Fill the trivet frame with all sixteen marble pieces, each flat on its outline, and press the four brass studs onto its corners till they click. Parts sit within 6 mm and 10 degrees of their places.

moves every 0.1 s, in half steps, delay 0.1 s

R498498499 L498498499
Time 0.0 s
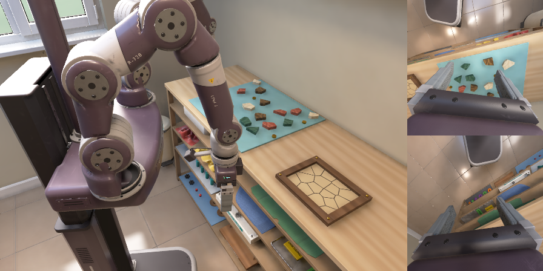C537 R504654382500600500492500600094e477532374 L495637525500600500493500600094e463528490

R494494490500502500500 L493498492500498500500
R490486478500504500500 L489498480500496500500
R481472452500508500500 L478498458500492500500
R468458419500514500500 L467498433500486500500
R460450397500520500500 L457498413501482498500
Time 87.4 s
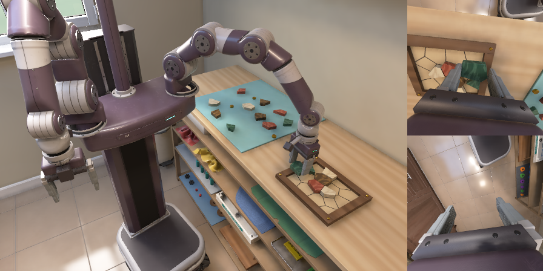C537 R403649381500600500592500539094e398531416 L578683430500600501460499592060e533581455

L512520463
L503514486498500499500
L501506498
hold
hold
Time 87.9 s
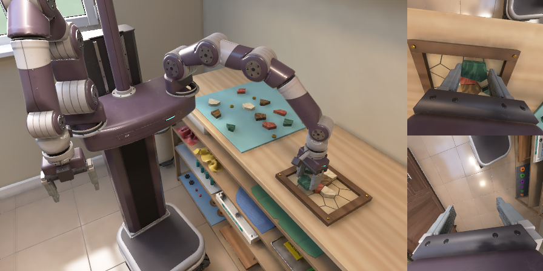C537 R403649381500600500592500539094e398531416 L581688423500600500460500592060e534587452

hold
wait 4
L499498502
L499502502
L499506502
L497508501
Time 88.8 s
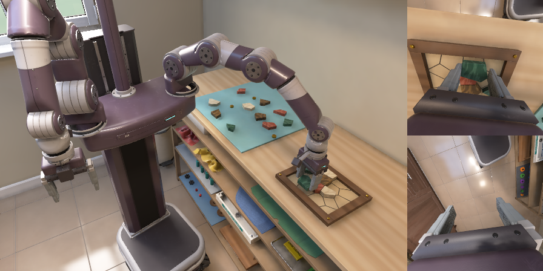C537 R403649381500600500592500539094e398531416 L581689423500600500460500592060e534588452

L497508501
L499508502
L499510502
L498508499
L499508497
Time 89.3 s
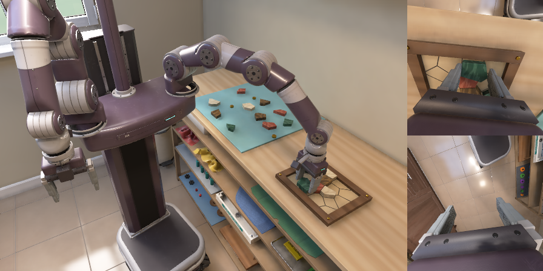C537 R403649381500600500592500539094e398531416 L581692423500600500460500592060e535590452

L500508496
L499506497
L500502500
hold
hold
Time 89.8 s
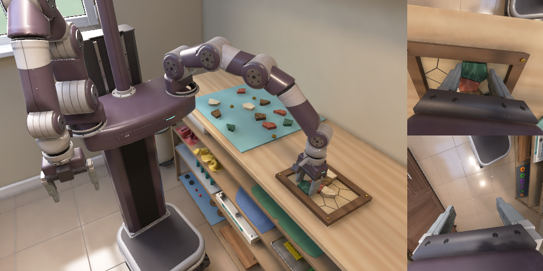C537 R403649381500600500592500539094e398531416 L581694422500600500460500592060e535592452

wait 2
L497498501500498500515
L497498501500498500505
L497498501500500500500
L499498502
L499496502
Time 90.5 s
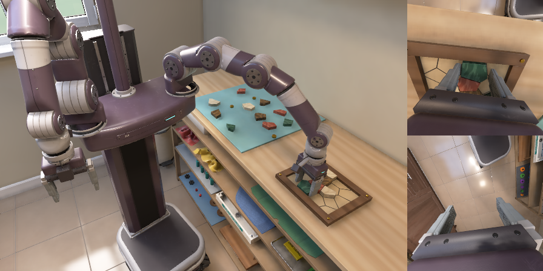C537 R403649381500600500592500539094e398531416 L581694422500600500460500592065e535592451

L499484502
L497468505
L497452517500504500503
L497444537500512500500
L498450572500520500495
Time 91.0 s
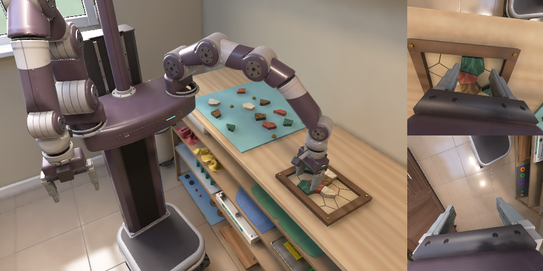C537 R403649381500600500592500539094e398531416 L581685426501600500464500593068e534583454

L493464604502528501500
L488480622502534501500
L482494628502538501500
L477500630502538501500
L472500627502536501500
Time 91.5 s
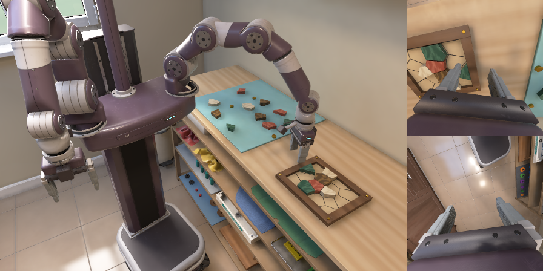C537 R403649381500600500592500539094e398531416 L578680457501600499494501600063e534569472

L463500626502538501500
L457500623502538501500
L451498617502536501500
L446498614502536501500
L443500612503538502500
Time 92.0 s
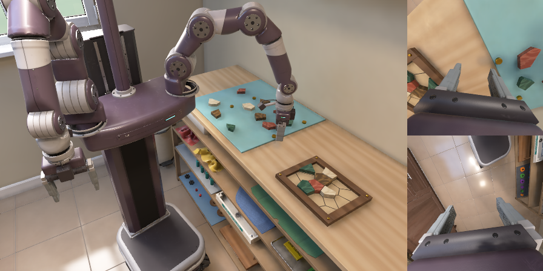C537 R403649381500600500592500539094e398531416 L566680489501600499528501596063e531561491

L439500608503538502500
L434500603502538501500
L432500599502538501500
L429500593503536499500
L425500586503536499500
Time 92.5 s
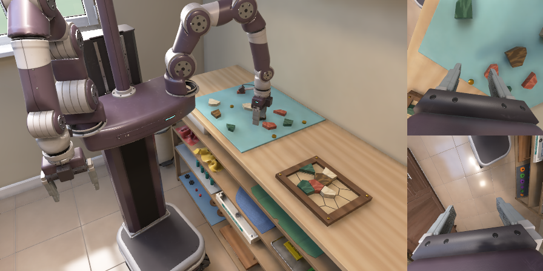C537 R403649381500600500592500539094e398531416 L548680516501600499560500580063e523557509

L423500583503538502500
L421500577503538502500
L421500574502538501500
L419500569502536501500
L418500564502536501500
